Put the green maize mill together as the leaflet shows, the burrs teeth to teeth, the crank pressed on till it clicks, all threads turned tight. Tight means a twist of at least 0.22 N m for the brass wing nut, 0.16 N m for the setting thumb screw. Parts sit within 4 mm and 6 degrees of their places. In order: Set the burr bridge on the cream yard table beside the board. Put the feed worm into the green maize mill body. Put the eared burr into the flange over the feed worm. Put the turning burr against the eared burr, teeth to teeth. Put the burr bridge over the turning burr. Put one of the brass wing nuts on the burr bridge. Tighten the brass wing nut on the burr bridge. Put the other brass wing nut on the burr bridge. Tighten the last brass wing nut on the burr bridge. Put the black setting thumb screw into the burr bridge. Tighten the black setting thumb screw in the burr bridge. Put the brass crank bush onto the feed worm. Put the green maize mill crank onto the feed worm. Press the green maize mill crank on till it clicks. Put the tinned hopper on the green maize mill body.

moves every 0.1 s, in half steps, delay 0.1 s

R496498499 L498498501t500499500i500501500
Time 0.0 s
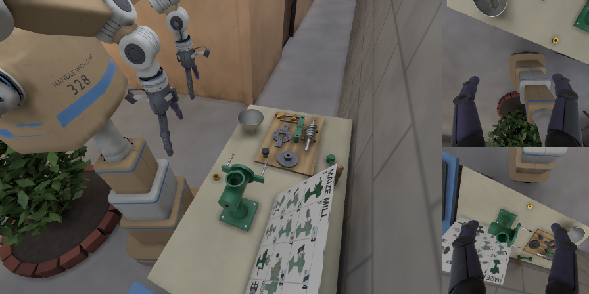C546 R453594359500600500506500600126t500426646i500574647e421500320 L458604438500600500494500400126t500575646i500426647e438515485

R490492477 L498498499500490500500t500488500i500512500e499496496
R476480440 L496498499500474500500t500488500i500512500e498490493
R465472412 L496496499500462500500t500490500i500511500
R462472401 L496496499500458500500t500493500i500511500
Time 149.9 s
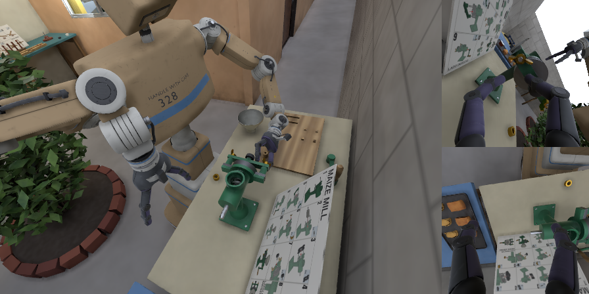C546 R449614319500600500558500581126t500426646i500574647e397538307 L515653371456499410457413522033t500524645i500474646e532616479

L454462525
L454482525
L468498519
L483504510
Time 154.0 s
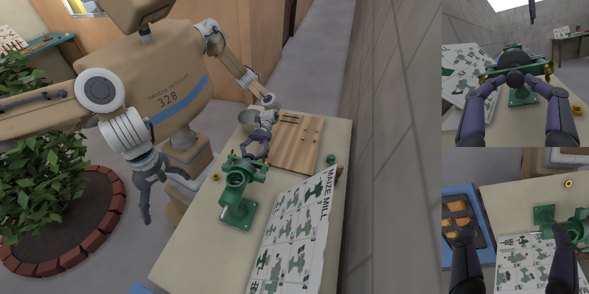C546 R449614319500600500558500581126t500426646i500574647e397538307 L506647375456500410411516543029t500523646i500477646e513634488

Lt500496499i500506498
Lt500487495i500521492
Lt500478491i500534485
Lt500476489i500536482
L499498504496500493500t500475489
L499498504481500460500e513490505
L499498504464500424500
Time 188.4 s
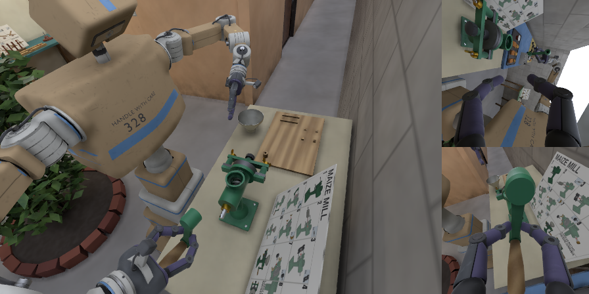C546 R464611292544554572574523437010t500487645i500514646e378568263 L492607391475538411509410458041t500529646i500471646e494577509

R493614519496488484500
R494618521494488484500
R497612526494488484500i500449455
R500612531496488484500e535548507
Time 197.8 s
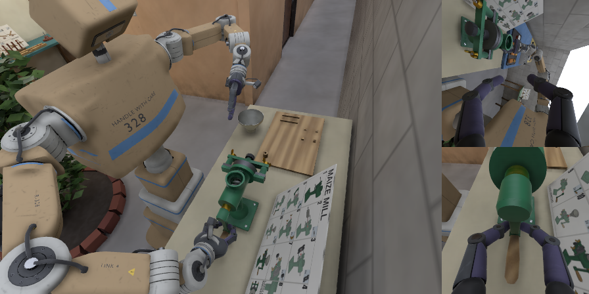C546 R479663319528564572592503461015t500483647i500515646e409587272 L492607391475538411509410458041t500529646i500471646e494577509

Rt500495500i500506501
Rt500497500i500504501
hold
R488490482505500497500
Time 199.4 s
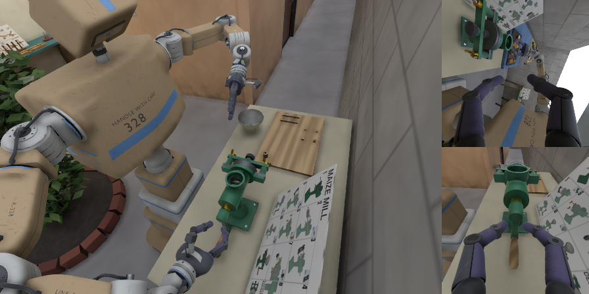C546 R475646310539544581590500457025t500479646i500521646e395586266 L492607391475538411509410458041t500529646i500471646e494577509

R502498509t500505500i500495500
R505496514t500504498i500494498
R506496518t500514495i500481492
R506496516t500505499i500494498
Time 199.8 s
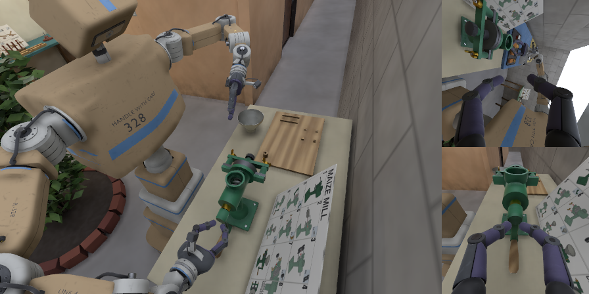C546 R476646312539543581590501456010t500486645i500513645e395587266 L492607391475538411509410458041t500529646i500471646e494577509

R505498514t500508497i500488495
R503496513t500492503i500509504
R504496516t500491504
R507496520t500489504
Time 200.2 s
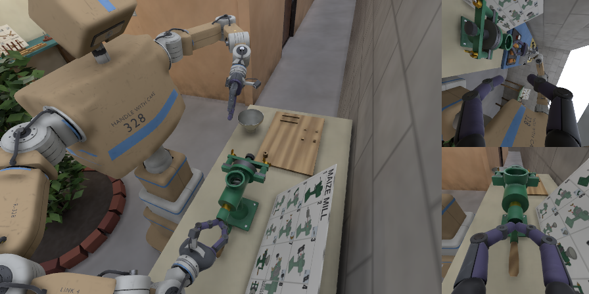C546 R477646313540543581590501456000t500492643i500508644e396587267 L492607391475539411509410458041t500529646i500471646e494577509

R508496525t500488505
R509496527t500487505i500507503
Rt500486505i500509503
R508498527t500485506i500510504
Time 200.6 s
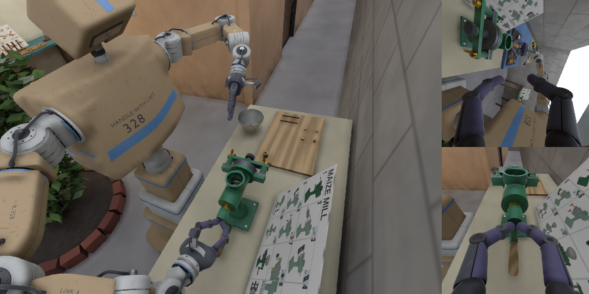C546 R477646313540543581590501455002t500491643i500509644e396587267 L492607391475539411509410458041t500529646i500471646e494577509

R508498527501498498500t500484506i500511504
Rt500483507i500512505
Rt500478506i500517504
R503498521t500466505i500529504
R499498512t500463504i500532503
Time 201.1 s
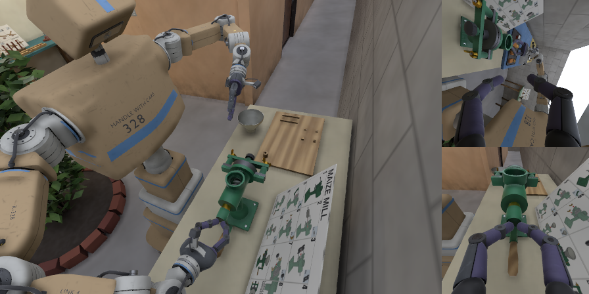C546 R477646313540543581590501456008t500488643i500513645e396587267 L492607391475539411509410458041t500529646i500471646e494577509

R492498508t500462503i500514500
R489500501t500478501i500497498
R490498489t500510499i500491499
Rt500519499
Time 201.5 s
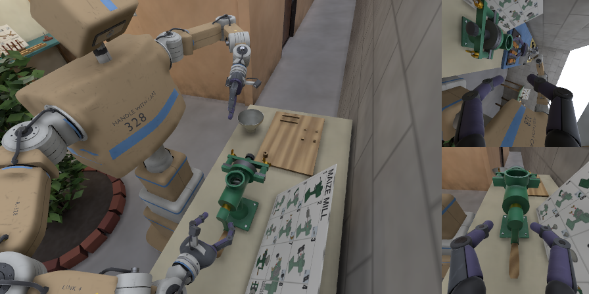C546 R476646314539543582590500456064t500452647i500533647e396587267 L492607392475538411509409458041t500529646i500471646e494577509

R498498499t500516499i500496500
R501498504
R503496511
R506496518t500501500e510496503
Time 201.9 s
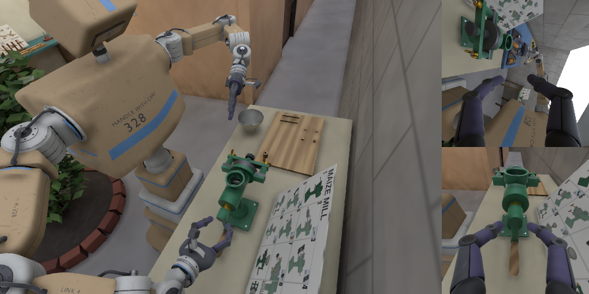C546 R477646313539542582590500456040t500471646i500528647e395587267 L492607391475538411509410458041t500529646i500471646e494577509

R508498525
R510496525
R508496519
R502496509
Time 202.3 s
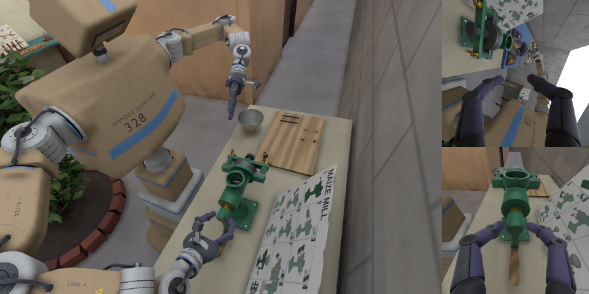C546 R479646317539542582590501456039t500472646i500528647e397587267 L492607392475538411509410458041t500529646i500471646e494577509

hold
hold
Rt500504500i500496500
Rt500505500i500494500
Rt500505500
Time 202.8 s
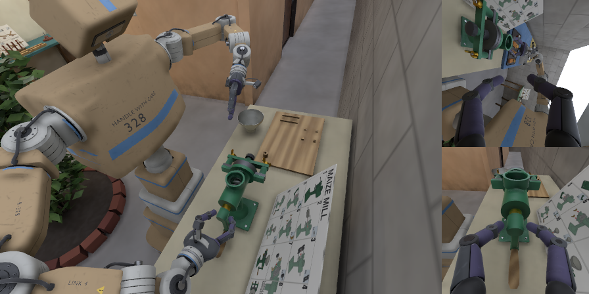C546 R479646318539542582590500456037t500473646i500527647e397587267 L492607392475538411509410458041t500529646i500471646e494577509

Rt500505500i500494500
Rt500501500i500498500
Rt500506498i500490497
R499498502t500514495i500479492
Rt500520492i500471487
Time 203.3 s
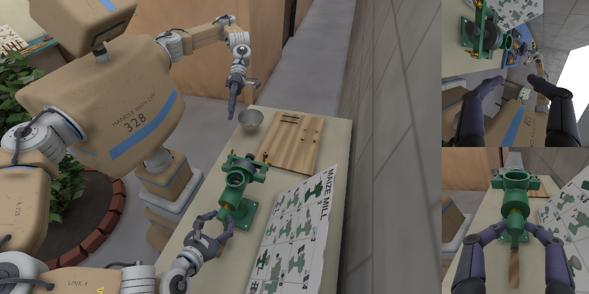C546 R479646318539542582590500456028t500477646i500522647e397587267 L492607392475538411509410458041t500529646i500471646e494577509

hold
Rt500520492i500472487
hold
R497498497
R495498495
R493498494
hold
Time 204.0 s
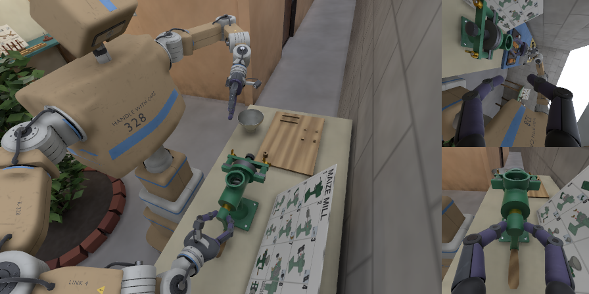C546 R479646318539542582590500456025t500478646i500520646e397587267 L492607392475538411509409458041t500529646i500471646e494577509

R495498495
hold
Rt500517494i500476490 L498498501t500505501i500495501
Rt500507498i500489497 L506510526512500501500t500516501i500483501
R494498492t500499500i500501500 L517526560528502503500t500527500i500472500
R480480466496500501500t500497500i500503500 L524536581538504504500t500535500i500466500
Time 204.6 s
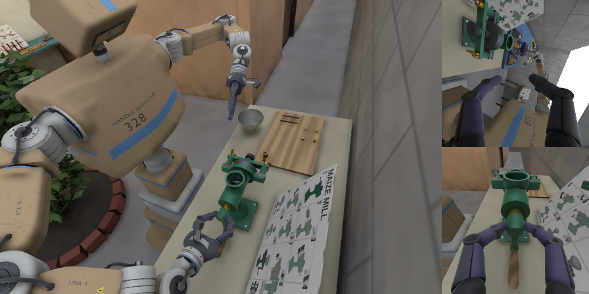C546 R479646318539542582590500456026t500478646i500521647e397587267 L493608394475541412509411456054t500536647i500465647e493577510

R464458433493500504500t500496500i500504500 L526538583540504504500t500528500i500470499
R454432422485500509500t500494500i500507500 L526538583541504502500
R454414430479500511500t500495500 L527542586541504502500t500506499
R456400445474498514500 L527544586541504502500
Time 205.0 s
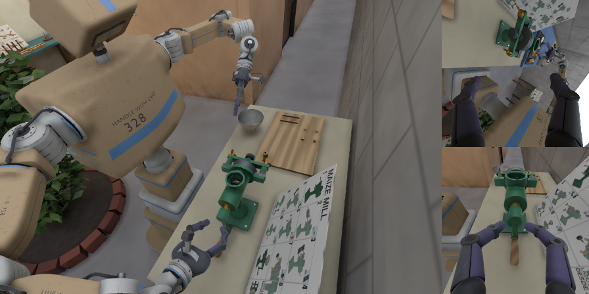C546 R473639307539548579590501456036t500473646i500525647e391580265 L498617410472561426510425434126t500573647i500428647e491573512

R460394456474498514500 L528546584542504505500
R461392461474498514500e488418505 L528548584542504505500
R462398463476498514500e497418510 L525550579543504503500e527478468
R467412469478498513500 L525552579543504503500e526468463
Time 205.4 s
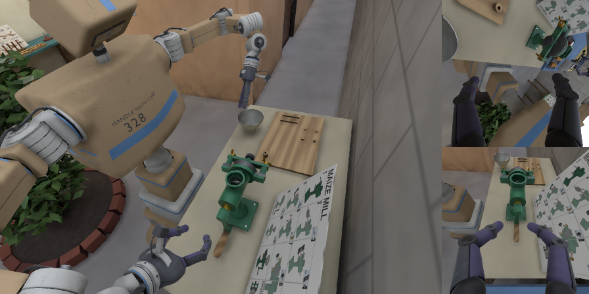C546 R465620296534564569589500455043t500470646i500529647e384565263 L504627428468578446511446416126t500575646i500426646e493571510

R474432475483498510500 L525554579543504503500e527464460
R485462486490498506500 L524560576543504503500e529468458
R493484496 L523562570541504500500e530470448
L521566561541504500500e534476441
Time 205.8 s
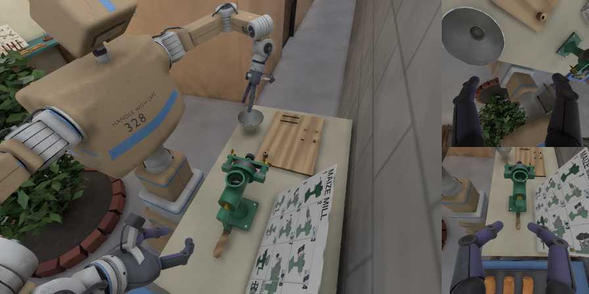C546 R460607290530574560590500455043t500470646i500530647e384554265 L509639444464588470510471405126t500575646i500426646e498565504

R498498501 L517566552537504501500e534488434
L510554534529504501500
L504536517519502499500
L500524506
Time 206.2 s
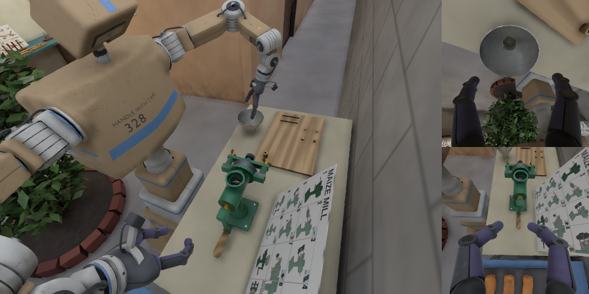C546 R460607290529574560590501456043t500470646i500530647e384554265 L513652455462592493508495400126t500575646i500426646e504563493

L498518501
L498512499
L498506499
hold
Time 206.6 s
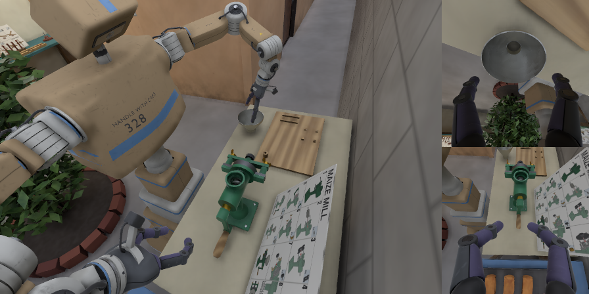C546 R460606290529574560590500456043t500470646i500530647e384554265 L513656456462593496507499400126t500575646i500426646e505565491

L498498501
hold
hold
hold
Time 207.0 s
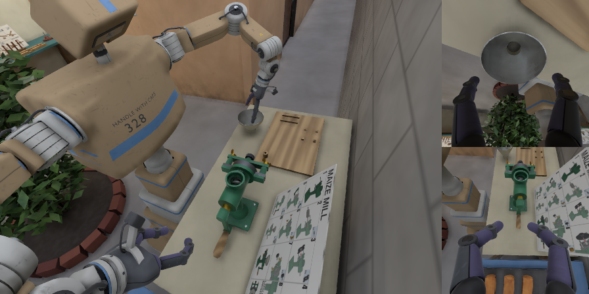C546 R460606290529574561590501456043t500470646i500530647e385554265 L513657456463593496507499400126t500575646i500426646e505565491

hold
hold
L499498502
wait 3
Lt500501500i500499500
Lt500507496i500493497
Lt500516490i500483491
Lt500522484i500477485
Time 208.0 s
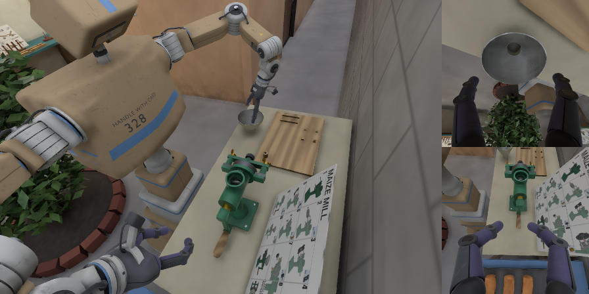C546 R460606290529574560590501456043t500470646i500530647e385554265 L514657456463593496507499400126t500577645i500424646e505565491

Lt500519484i500479485
Lt500511490
hold
hold
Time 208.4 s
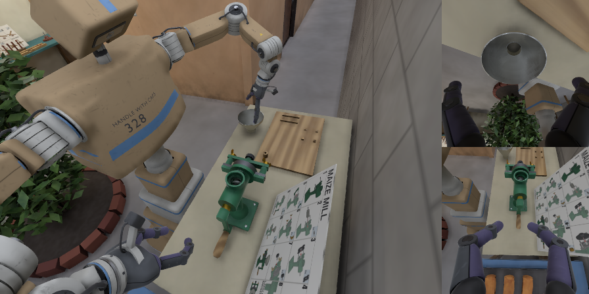C546 R460606290529574560590501456043t500470646i500530647e385554265 L514657456463593496507499400126t500600627i500400630e505565491

hold
L497526503502500501500t500491508i500511507
L499552504t500488510i500513508
L499550504502500501500t500488509i500513508
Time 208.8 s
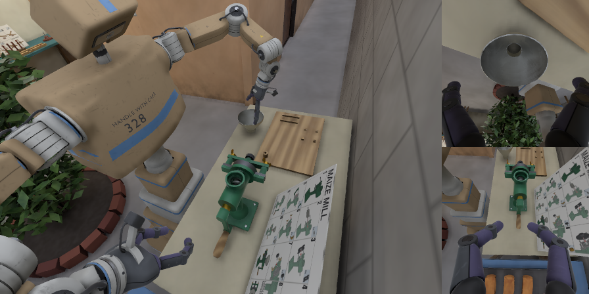C546 R459606290529574560590500456043t500470646i500530647e385554265 L513660456462593497507500400126t500597631i500404633e505566490

L499532502t500488509i500511507
L498514501t500496503i500505504
Lt500496503i500504503
Lt500499500i500501500
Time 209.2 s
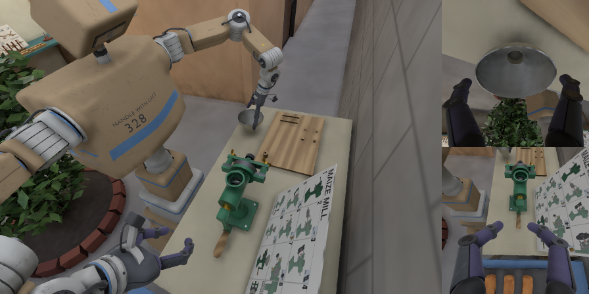C546 R460606290529574560590501456043t500470646i500530647e384554265 L514667456462592498507500400126t500585640i500415640e507570488

Lt500493504i500511505
Lt500501500i500501501
Lt500497502i500507504
Lt500497502i500501502
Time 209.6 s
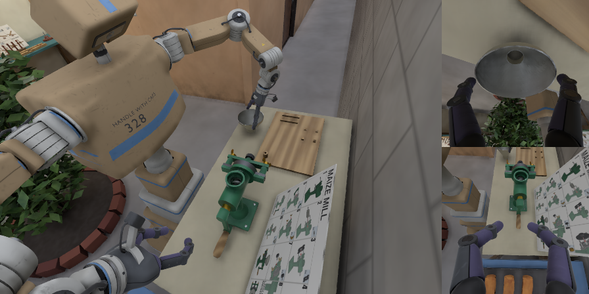C546 R460606290529574561590501456043t500470646i500530647e385554265 L514667456462593497507500400126t500582642i500420643e506570488

Lt500495502i500503502
Lt500496502i500504502
Lt500497502i500506502
Lt500497502
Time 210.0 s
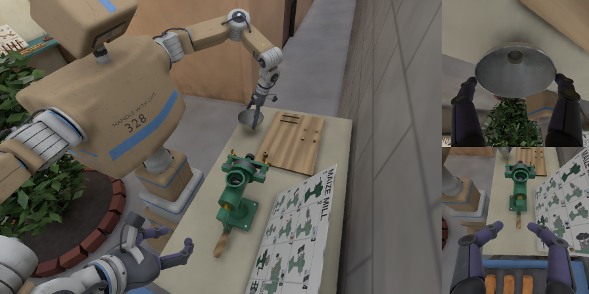C546 R460606290529574560590501456043t500470646i500530647e385554265 L514667456462593497507500400126t500577644i500424646e506570488

Lt500496501i500507500
Lt500496500i500506500
Lt500499501i500502501
Lt500495502i500507503
Lt500490504i500515505
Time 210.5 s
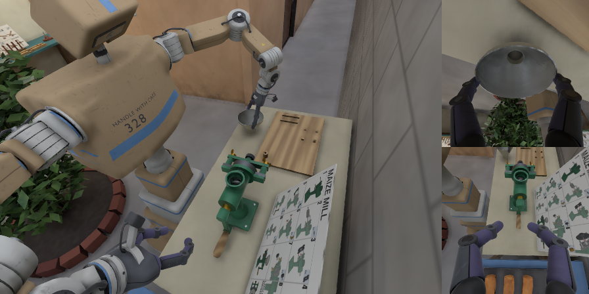C546 R460606290529574560590501456043t500470646i500530647e385554265 L514667456462593497507500400126t500574646i500429646e506570488

Lt500488504i500520505
hold
Lt500488504i500520504
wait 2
L497468497500496500500
L495436488500490500500
L491414465500478500500
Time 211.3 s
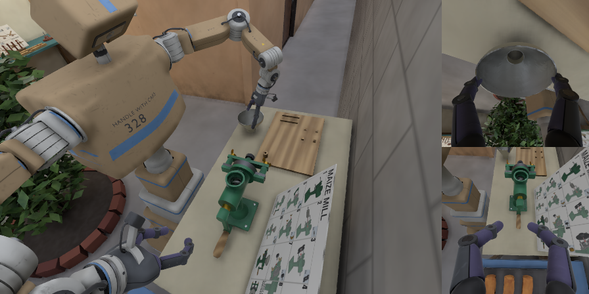C546 R460607290529574561590501456043t500470646i500530647e385554265 L514665456462593497508500400126t500573646i500431647e506569488

L485412440500468500500
L481418423500462500500e498462493
L479426414500462500500e501458482
L477430407499460502500
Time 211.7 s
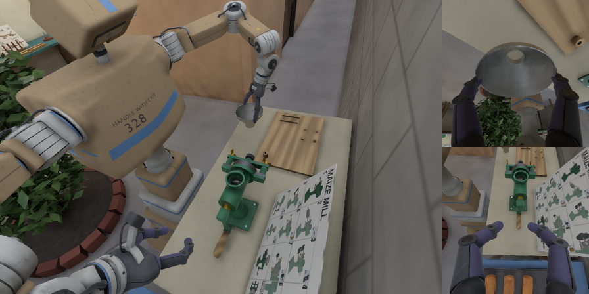C546 R460606290529574561590501456043t500470646i500530647e384554265 L512648445465593490528500404126t500573646i500431647e504562491

L477434407499460502500
R498496501 L477434405498460501500
L477438405498460501500
L476442403499460502500
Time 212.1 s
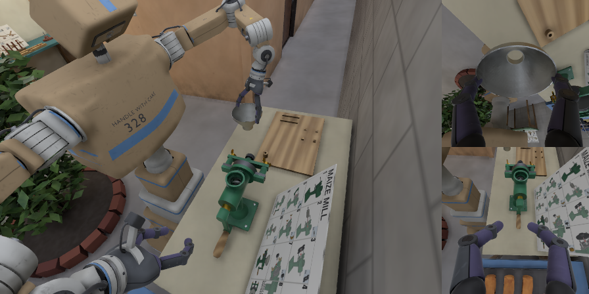C546 R460606290529574561590501456043t500470646i500530647e385554265 L508635426469593480553500415126t500573646i500431647e505556487

L476444403499462502500
L474444400498460499500
L476446403498460499500e505474439
L474448400498460501500e503472433
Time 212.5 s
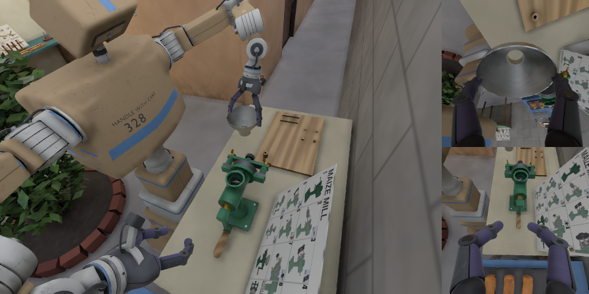C546 R460606290529574560590501456043t500470646i500530647e385554265 L504625408474593474572501431126t500573646i500431647e507552477

L475448398498460501500
L475452398500460500500
L477454399500462500500
L475456398498462499500
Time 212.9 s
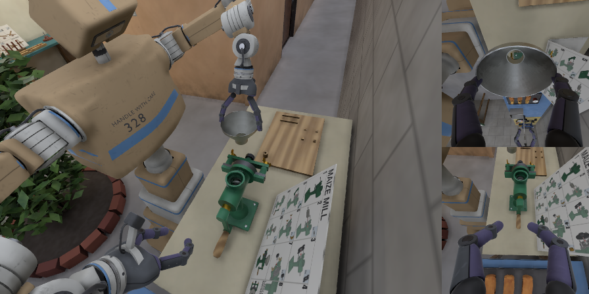C546 R460606290529574560590501456043t500470646i500530647e384554265 L499614384484593467590500457126t500573646i500431647e507546462

L475458398498462499500
L473462396498460499500
L473470396498460499500
L475484405498464499500
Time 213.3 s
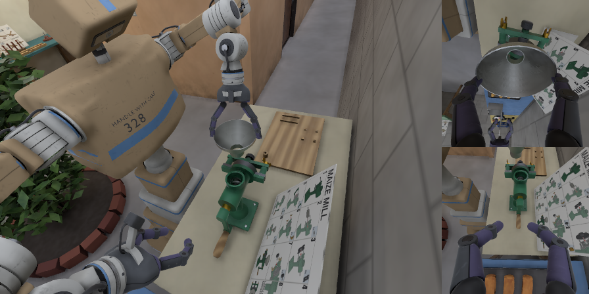C546 R459606289529574560590501456043t500470646i500530647e384553265 L494606362493593464599501483126t500573646i500431647e501541442

L479496420499470498500
L488508449499478498500
L494516476498486499500
L499520496498492499500
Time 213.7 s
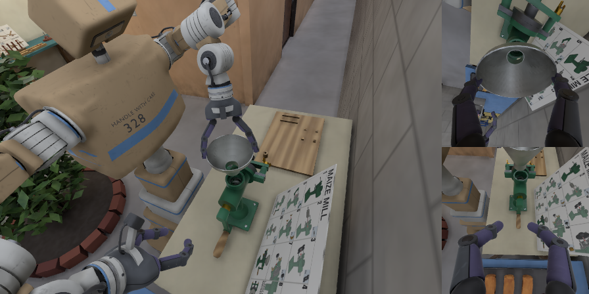C546 R459606289529574561590501456043t500470646i500530647e385553265 L490605345502593463600500505125t500573646i500431647e492540425

L501520504
L498512506
L499504504
hold
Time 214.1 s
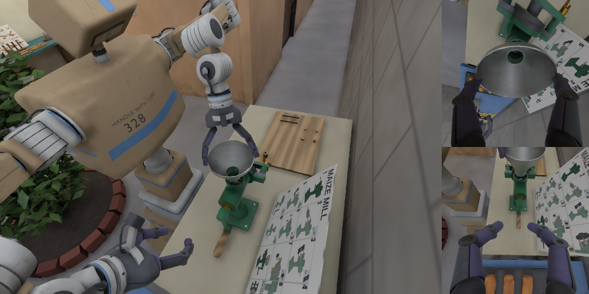C546 R460606290529574561590501456043t500470646i500530647e385553265 L490609344503593463600500508125t500573646i500431647e493543424

hold
hold
hold
hold
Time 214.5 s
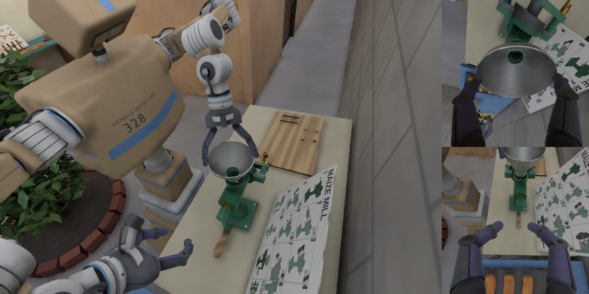C546 R459606289529574561590501456043t500470646i500530647e384553265 L490610344503593463600500508125t500573646i500431647e493543424

L498496506
hold
L498496506
hold
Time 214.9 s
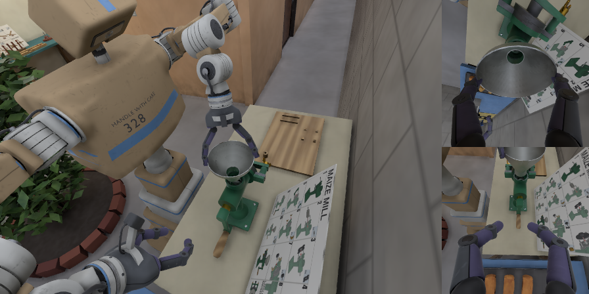C546 R459606289529574561590501456043t500470646i500530647e384553265 L490610344503593463600500508125t500573646i500431647e493543424

hold
L501506504498500499500
L503514505496500499500
L503514505
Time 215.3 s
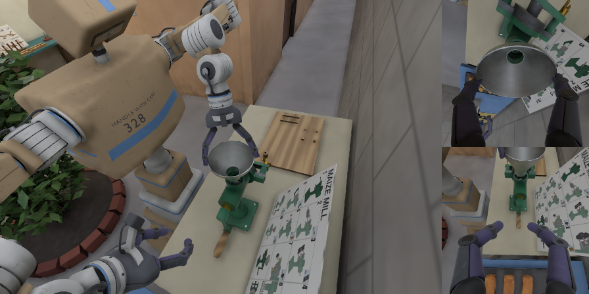C546 R459606289529574561590501456043t500470646i500530647e384553265 L490610344503593462600500508126t500573646i500431647e494543424

L501510504e502504501
L499508504
L499508504
L499510504
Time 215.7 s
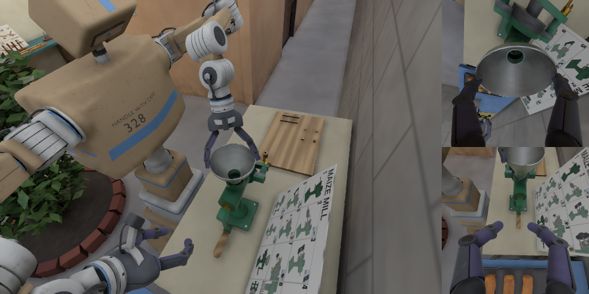C546 R460606289529574561590501456043t500470646i500530647e384554265 L491613344504592461600500508125t500573646i500431647e495544425

L499510504
L499510504
L497508503
L497506503
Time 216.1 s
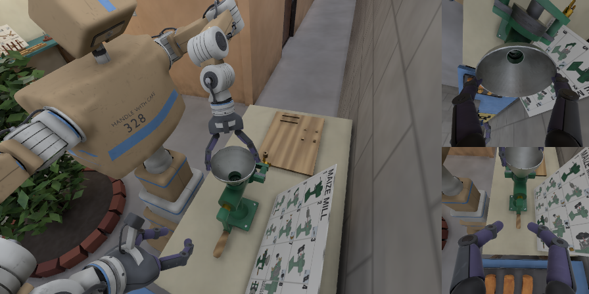C546 R460606289529574561590501456043t500470646i500530647e384553265 L491616344504592461600500508125t500573646i500431647e496546425

L497504503
L499502504
hold
hold
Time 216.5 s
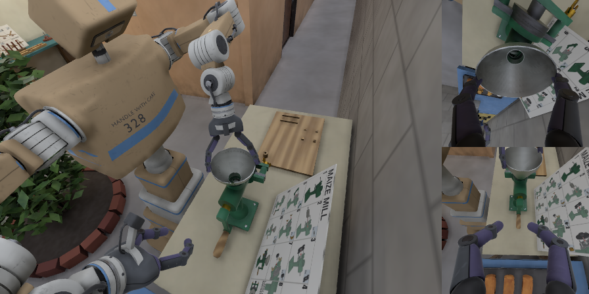C546 R459606289529574561590501456043t500470646i500530647e384553265 L491617344504592461600500508126t500573646i500431647e496547425

L499500504t500494502i500509502
Lt500501500i500500501
Lt500502499i500498500
Lt500504498i500497500
Lt500508495i500491496
Li500490495
Lt500503498i500493496
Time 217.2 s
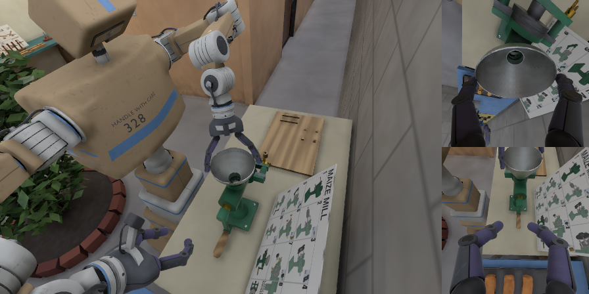C546 R460606289529574561590501456043t500470646i500530647e385554265 L491618344504592461600500508126t500581643i500424645e496547425

Li500497499
hold
hold
L497472505i500501500
L494428507
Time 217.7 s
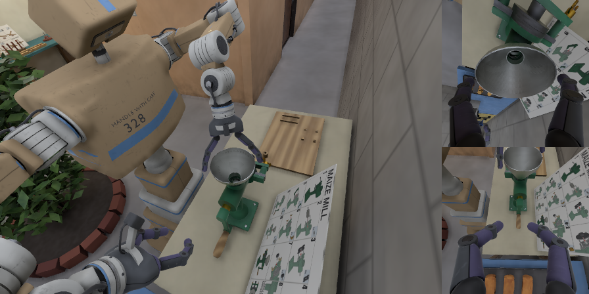C546 R459606289529574561590501456043t500470646i500530647e384553265 L491618344503592461600500508126t500582642i500418643e496547425

L478398513
L452402525e471432517
L442422531e470436519
L452438527e473450516
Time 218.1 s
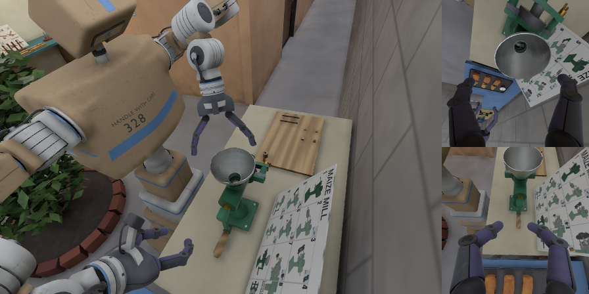C546 R459606289529574561590501456043t500470646i500530647e384553265 L485600347504592461600499508126t500582642i500419643e492537427

L468458519
hold
hold
hold
